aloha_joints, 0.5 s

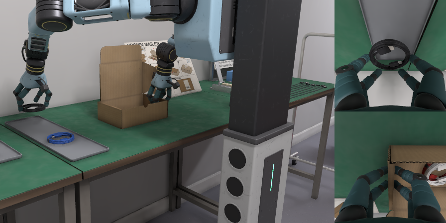R joints 91 31 -125 110 63 -56 1, 427 -111 47, 20 0 -98, 1 100 0, 3, tips 19 -8 130, 19 11 130, -19 10 131, -19 -9 130. L joints 84 45 -111 67 85 -44 -63, 634 332 81, 38 -1 -93, 2 100 -1, 79, tips 18 46 131, 19 -49 131, -19 -27 130, -19 27 130. Torso joints 759. Base. Camera -609 901 426, 67 -69 -27, -71 -70 3
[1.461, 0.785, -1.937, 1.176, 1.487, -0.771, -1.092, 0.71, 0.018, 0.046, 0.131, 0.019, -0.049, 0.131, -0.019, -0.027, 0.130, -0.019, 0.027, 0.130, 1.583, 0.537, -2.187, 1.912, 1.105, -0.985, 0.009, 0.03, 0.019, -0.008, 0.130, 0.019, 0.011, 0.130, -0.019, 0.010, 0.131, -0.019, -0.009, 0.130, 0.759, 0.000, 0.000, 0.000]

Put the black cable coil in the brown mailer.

[1.575, 0.862, -1.982, 1.398, 1.407, -0.835, -0.932, 0.58, 0.018, 0.036, 0.131, 0.019, -0.032, 0.131, -0.019, -0.033, 0.131, -0.019, 0.033, 0.131, 1.581, 0.535, -2.188, 1.908, 1.104, -0.983, 0.009, 0.00, 0.019, 0.010, 0.121, 0.019, -0.020, 0.111, -0.019, -0.024, 0.108, -0.019, 0.023, 0.107, 0.760, 0.000, 0.000, 0.000]
